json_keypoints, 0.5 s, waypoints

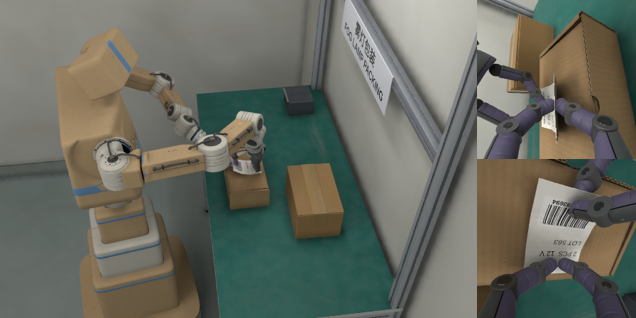R 521 -84 904, 11 33 -94, -3 95 33, 0, tips 0 -7 145, 0 10 147. L 445 -69 913, 65 -60 -47, -53 8 -84, 0, tips 0 5 146, 0 -8 147. Base. Camera 62 -1480 2340, 20 69 -69, 96 -28 -1
{"right": {"points": [507.5, -123.5, 1016.5, 521.2, -94.0, 900.6, 520.7, -74.7, 907.2], "thumb": [0.0, -7.4, 144.6], "index": [0.0, 9.7, 146.8]}, "left": {"points": [367.0, 3.7, 969.3, 439.3, -67.8, 904.7, 449.9, -69.4, 921.6], "thumb": [0.0, 5.5, 145.5], "index": [0.0, -7.9, 146.7]}, "base": [0.0, 0.0, 0.000]}

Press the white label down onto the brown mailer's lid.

{"right": {"points": [508.3, -123.9, 1010.5, 521.6, -100.1, 892.5, 520.3, -68.6, 903.4], "thumb": [0.0, -20.7, 149.7], "index": [0.0, 10.1, 147.0]}, "left": {"points": [367.0, 3.7, 975.3, 434.6, -67.1, 903.4, 454.6, -70.1, 934.9], "thumb": [0.0, 19.7, 145.5], "index": [0.0, -15.0, 146.5]}, "base": [0.2, 0.0, 0.000]}
